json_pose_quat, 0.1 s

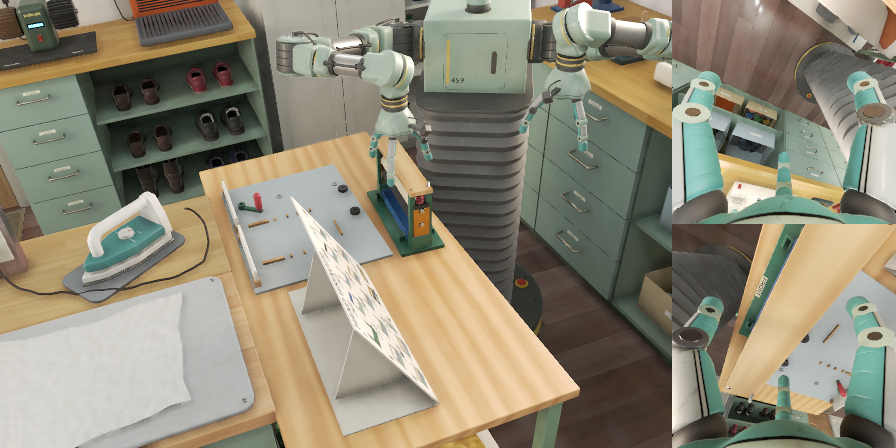R 447 -159 1075, 0 1 -100, 47 -88 -1, 142, tips 0 -80 147, 70 41 147, -70 40 147. L 400 211 1154, 0 0 -100, 0 -100 0, 142, tips 0 82 147, 71 -41 147, -71 -41 147. Base. Camera 1751 65 1875, -77 -23 -59, -23 97 -9
{"right": {"position": [0.447, -0.159, 1.075], "rotation": [0.006, -0.970, -0.242, 0.001], "gripper": 0.142, "thumb": [0.000, -0.080, 0.147], "index": [0.070, 0.041, 0.147], "middle": [-0.070, 0.040, 0.147]}, "left": {"position": [0.400, 0.211, 1.154], "rotation": [0.001, 1.000, 0.001, -0.002], "gripper": 0.142, "thumb": [0.000, 0.082, 0.147], "index": [0.071, -0.041, 0.147], "middle": [-0.071, -0.041, 0.147]}, "base": [0.000, 0.000, 0.000]}

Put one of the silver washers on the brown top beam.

{"right": {"thumb": [0.000, -0.082, 0.147], "index": [0.071, 0.041, 0.146], "middle": [-0.071, 0.041, 0.146]}, "left": {"rotation": [0.001, 1.000, 0.001, -0.001]}}
